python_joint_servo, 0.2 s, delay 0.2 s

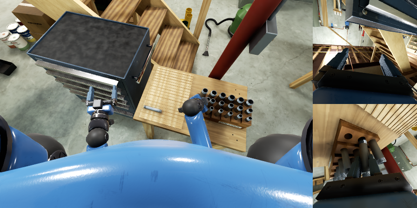R joints -17 -18 130 -40 -90 76, 404 -265 928, 45 -53 -72, 86 46 20, 26. L joints 5 -44 143 2 -12 -2, 398 244 1078, 99 9 -5, -9 100 0, 94. Torso joints 698. Base. Head 0 66. Camera 90 0 1601, 41 0 -91, 0 -100 0
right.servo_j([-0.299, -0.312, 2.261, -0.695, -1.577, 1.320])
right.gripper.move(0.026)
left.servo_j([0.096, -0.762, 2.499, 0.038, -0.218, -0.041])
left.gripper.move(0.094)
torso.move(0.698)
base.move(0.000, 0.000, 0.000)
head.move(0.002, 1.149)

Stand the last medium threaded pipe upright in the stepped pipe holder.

right.servo_j([-0.302, -0.323, 2.237, -0.698, -1.552, 1.343])
right.gripper.move(0.015)
left.servo_j([0.097, -0.762, 2.499, 0.043, -0.217, -0.045])
